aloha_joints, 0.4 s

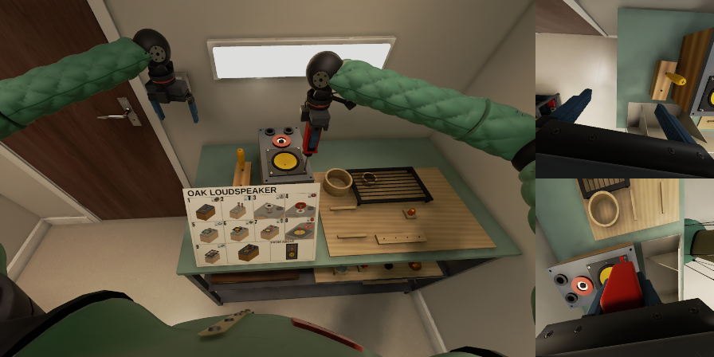R joints 77 36 -77 116 81 -99 -24, 674 -56 339, 1 -1 -100, -98 -19 -1, 42. L joints 72 65 -68 112 84 -97 46, 705 392 355, 0 0 -100, 0 -100 0, 110. Torso joints 828. Base. Camera 139 14 781, 62 8 -78, 13 -99 0
[1.249, 1.133, -1.189, 1.962, 1.474, -1.699, 0.797, 1.00, 1.338, 0.629, -1.346, 2.017, 1.413, -1.731, -0.413, 0.38, 0.828, 0.000, 0.000, 0.000]

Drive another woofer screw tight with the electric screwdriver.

[1.249, 1.133, -1.189, 1.964, 1.474, -1.700, 0.798, 1.00, 1.340, 0.629, -1.346, 2.017, 1.415, -1.734, -0.412, 0.29, 0.828, 0.000, 0.000, 0.000]
